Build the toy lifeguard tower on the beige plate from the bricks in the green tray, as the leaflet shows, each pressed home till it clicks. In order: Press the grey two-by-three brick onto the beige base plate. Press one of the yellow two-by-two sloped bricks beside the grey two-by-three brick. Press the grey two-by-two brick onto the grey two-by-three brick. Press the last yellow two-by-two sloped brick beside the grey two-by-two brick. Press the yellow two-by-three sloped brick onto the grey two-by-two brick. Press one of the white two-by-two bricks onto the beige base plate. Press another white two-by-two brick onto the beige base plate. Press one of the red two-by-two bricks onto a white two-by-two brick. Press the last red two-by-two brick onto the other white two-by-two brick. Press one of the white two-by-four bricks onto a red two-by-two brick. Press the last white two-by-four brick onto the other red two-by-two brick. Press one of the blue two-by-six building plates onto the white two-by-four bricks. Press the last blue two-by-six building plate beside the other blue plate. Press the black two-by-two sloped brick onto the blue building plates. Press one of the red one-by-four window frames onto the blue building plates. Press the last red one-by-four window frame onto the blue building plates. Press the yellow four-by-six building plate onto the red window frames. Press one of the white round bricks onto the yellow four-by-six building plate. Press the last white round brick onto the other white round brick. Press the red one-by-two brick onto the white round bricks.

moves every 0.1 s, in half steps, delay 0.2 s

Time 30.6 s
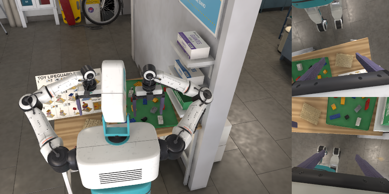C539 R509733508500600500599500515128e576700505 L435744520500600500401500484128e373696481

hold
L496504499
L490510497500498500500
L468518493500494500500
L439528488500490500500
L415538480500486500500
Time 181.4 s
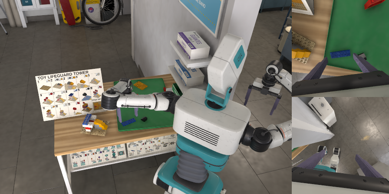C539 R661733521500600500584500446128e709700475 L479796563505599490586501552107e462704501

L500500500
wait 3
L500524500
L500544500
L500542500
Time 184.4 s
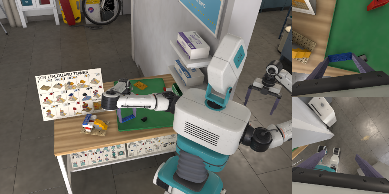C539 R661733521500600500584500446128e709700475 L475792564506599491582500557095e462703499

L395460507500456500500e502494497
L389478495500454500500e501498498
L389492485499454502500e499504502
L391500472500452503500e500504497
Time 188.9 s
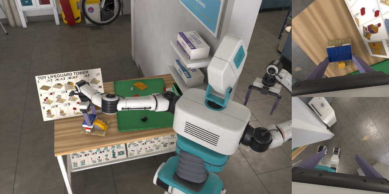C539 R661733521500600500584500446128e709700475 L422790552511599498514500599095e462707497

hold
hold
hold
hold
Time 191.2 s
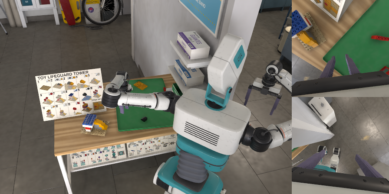C539 R661733521500600500584500446128e709700475 L479786571502600498553501585043e463698501

L601544497502520501500
L584536494503516500500
L556520494503512500500
L527508497
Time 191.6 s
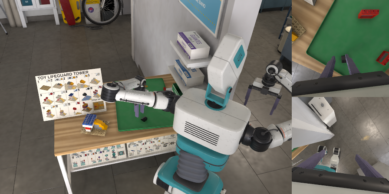C539 R661733521500600500584500446128e709700475 L501795570500600499565501576043e461700514

L510502500
L503500500
hold
hold
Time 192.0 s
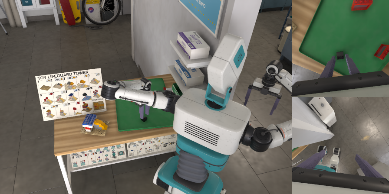C539 R661733521500600500584500446128e709700475 L505796570500600500567500574043e460701516

hold
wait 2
L500518500500502500500
L498536499
L500536500
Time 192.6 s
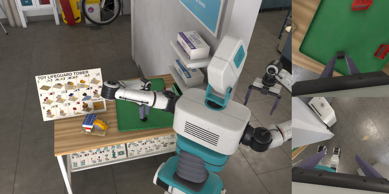C539 R661733521500600500584500446128e709700475 L505796570500600500567500574043e460701517

L500524500
L500512500
hold
hold
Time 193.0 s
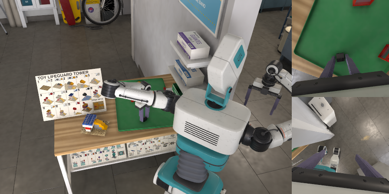C539 R661733521500600500584500446128e709700475 L505803570500600500567500574043e460701520

L500500500500500500460
L500500500500500500460
L500500500500500500460
hold
L500500500500500500469
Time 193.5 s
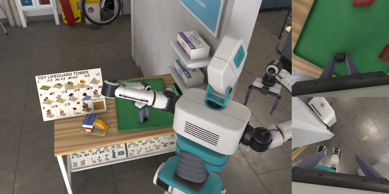C539 R661733521500600500584500446128e709700475 L505803570500600500567500574031e460701520

hold
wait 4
L498490499500502500500
L494478501500506500500e500502483
L480456507500516500500e502496467
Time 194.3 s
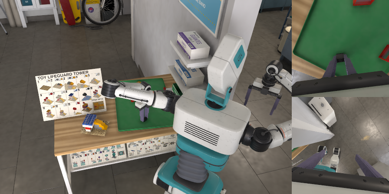C539 R661733521500600500584500446128e709700475 L505802570500600500568500573030e460701520

L462438514500528500500e505490456
L443428520500544500500e507490453
L428428524500556500500e506494458
L419438522500562500500e505500466
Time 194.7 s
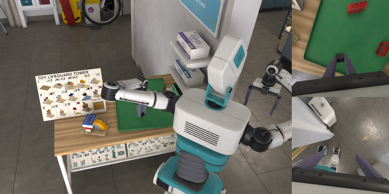C539 R661733521500600500584500446128e709700475 L497790573500600500582500557030e461700511

L414452519499564502500e502504477
L413474513499564502500
L414492509500564500500
L413500503502564501500
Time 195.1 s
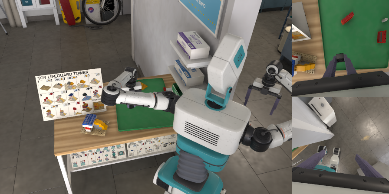C539 R661733521500600500584500446128e709700475 L479779577501600500599500513030e462700505

L414500499500564503500
L413500493500566503500e498518489
L414500489502566501500e498520489
L417502481500564500500e499516487
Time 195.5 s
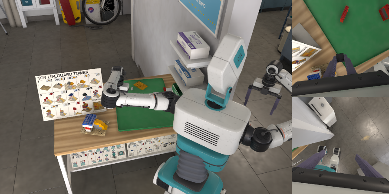C539 R661733521500600500584500446128e709700475 L460779577501600500594500465030e462703502

L418500477500564503500e500514490
L420500471500564503500
L420500466499564502500
L424500461499564502500
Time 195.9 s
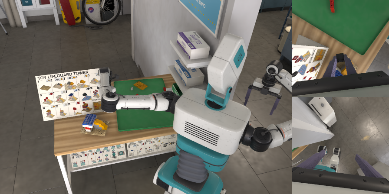C539 R661733521500600500584500446128e709700475 L441779572501600500566500425030e462707499

L426500458499566502500
L428504452502566501500e501514488
L431510452502562501500e500518490
L440518453499556502500e500518493
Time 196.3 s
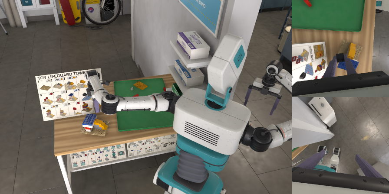C539 R661733521500600500584500446128e709700475 L425780562501600500522500403030e462709497

L452526460499548502500e500520493
L469520475499532502500
L483508485499516502500
L495502496
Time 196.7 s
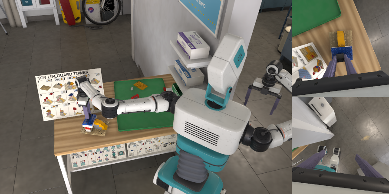C539 R661733521500600500584500446128e709700475 L414784554501600500488500401030e462713496

hold
hold
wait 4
L500504500
L500506500
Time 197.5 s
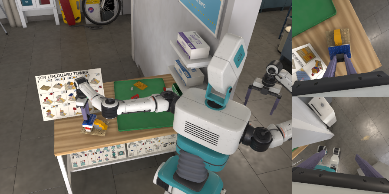C539 R661733521500600500584500446128e709700475 L414784553500600500486500401030e462713496

L500508500
L500508500
L498504499
hold
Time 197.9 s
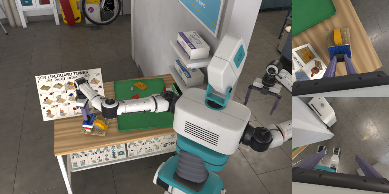C539 R661733521500600500584500446128e709700475 L414786553500600500486500401030e462714496

L498504499500500500500
L497506500
hold
L502504501
hold
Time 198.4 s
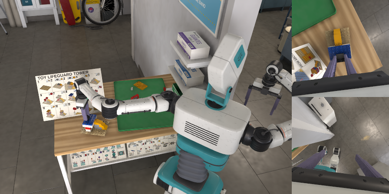C539 R661733521500600500584500446128e709700475 L413786553500600500486500401030e462714496

L501508498
L501518498
L500528500
L500526500
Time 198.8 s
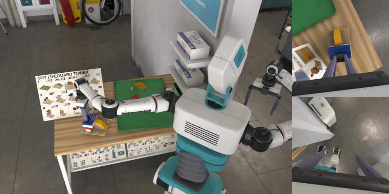C539 R661733521500600500584500446128e709700475 L414787553499600500486500401030e462714496

hold
L500516500
L501506498
L501504498
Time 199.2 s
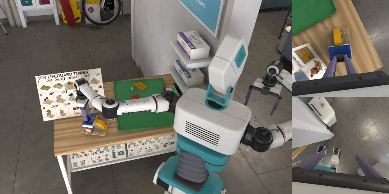C539 R661733521500600500584500446128e709700475 L413787553500600500486500401030e462714496

hold
hold
L500500500500500500500
hold
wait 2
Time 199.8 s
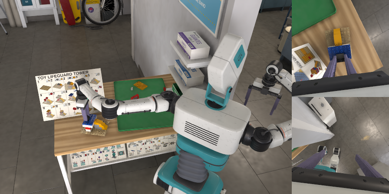C539 R661733521500600500584500446128e709700475 L414787553499600500486500401030e462714496

L500500500500500500515
L500500500500500500509
hold
hold
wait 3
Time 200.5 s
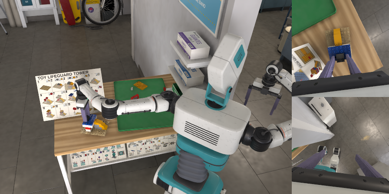C539 R661733521500600500584500446128e709700475 L414787553499600500486500401039e462714496

hold
L500492500
L500482500
L503468500
L506460502498496499500
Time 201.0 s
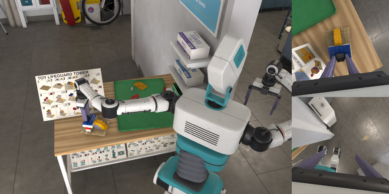C539 R661733521500600500584500446128e709700475 L413785553499600500486500401039e462713496

L517470510500484500500
L532488524502470501535
L550498534499456502500
L564500542499444502500e500492503
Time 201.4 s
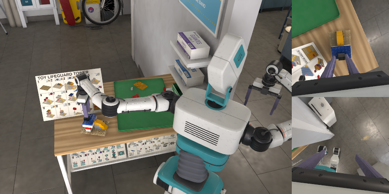C539 R661733521500600500584500446128e709700475 L417779556499600500498500400039e463709495

L570500544500438503500e500492503
L572500543500436503500e498488513
L572500543499436502500e496486522
L574500545499436502500e495486526
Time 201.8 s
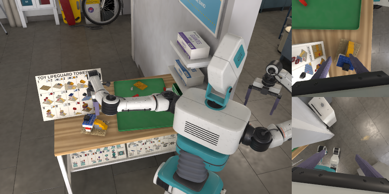C539 R661733521500600500584500446128e709700475 L432778565496600499542500409074e462706497

L574500542499436502500e495486531
L575500540497438500500e493488540
L576500539497436500500e494490542
L576500539497436500500e495490544
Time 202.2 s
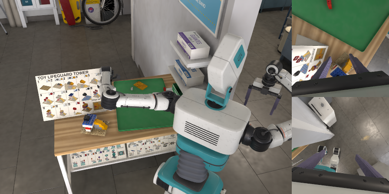C539 R661733521500600500584500446128e709700475 L449778575496600495579500439074e461703504

L577500534497436500500e496494546
L577500534497436500500e497494548
L577500534497436500500e498498550
L580500534497436500500e499500552
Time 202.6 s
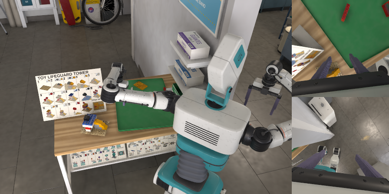C539 R661733521500600500584500446128e709700475 L466778583498600491599500483074e460701514

L579500531497436498500e500504547
L579502531497438498500
L577500530497438498500
L580500529497436498500
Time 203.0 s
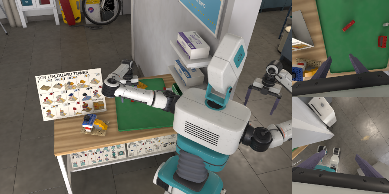C539 R661733521500600500584500446128e709700475 L483779590503599489595500531074e460702526

L583500526497436498500
L581500525498436499500e504512538
L581500525500436497500e504516535
L582502523499436494500
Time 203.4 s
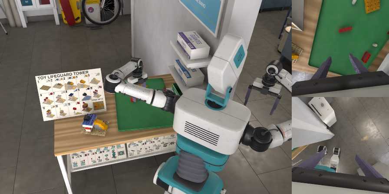C539 R661733521500600500584500446128e709700475 L501779595510599490570501572074e462703535

L582508520498436496500
L582518520498438496500
L582532520501438496500
L581544518501438496500
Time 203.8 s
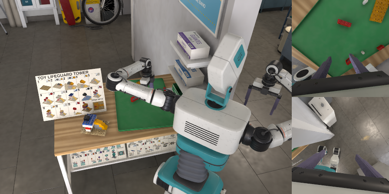C539 R661733521500600500584500446128e709700475 L519781600516599495529500596074e464706544

L572544513501444496500
L559534511501454496500
L538520508500470497500
L519508504500484497500
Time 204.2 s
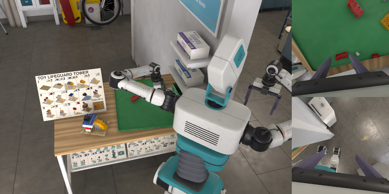C539 R661733521500600500584500446128e709700475 L535789603519598503487500599074e467710553

hold
hold
L500500500500500500500
hold
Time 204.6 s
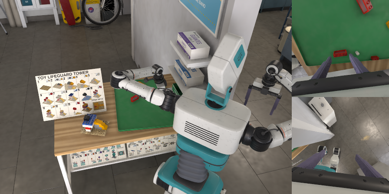C539 R661733521500600500584500446128e709700475 L538791604520598504480500598074e467711554

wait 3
L502522501
L502544501500498500500
L501544498
L500530500
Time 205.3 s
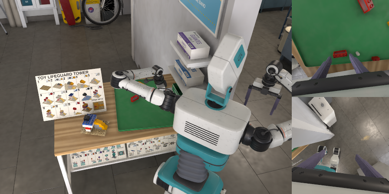C539 R661733521500600500584500446128e709700475 L538795604520598504479500598074e468712556

L500516500
hold
hold
L500498500500500500460
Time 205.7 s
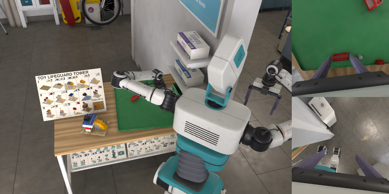C539 R661733521500600500584500446128e709700475 L538800604520598504479500598074e468712556

L500498500500500500460
L500500500500500500460
L500500500500500500460
L500500500500500500490
L500500500500500500490
